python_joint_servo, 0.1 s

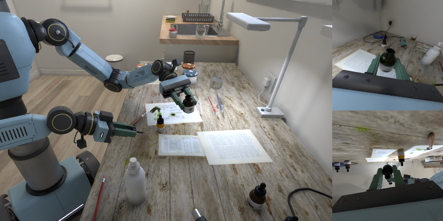R joints 68 -3 -87 75 -132 27 15, 475 261 855, 33 82 -46, -94 32 -11, 27. L joints 11 37 19 97 71 -51 140, 552 458 915, 93 -27 -26, -31 -94 -11, 39. Torso joints 197. Camera 899 -1 1268, -58 59 -56, 70 71 2
right.servo_j([1.180, -0.045, -1.524, 1.317, -2.312, 0.477, 0.267])
right.gripper.move(0.027)
left.servo_j([0.188, 0.639, 0.340, 1.694, 1.233, -0.894, 2.440])
left.gripper.move(0.039)
torso.move(0.197)

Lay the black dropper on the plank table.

right.servo_j([1.079, -0.059, -1.525, 1.231, -2.352, 0.366, 0.292])
right.gripper.move(0.000)
left.servo_j([0.289, 0.697, 0.340, 1.494, 1.326, -0.930, 2.353])
left.gripper.move(0.030)
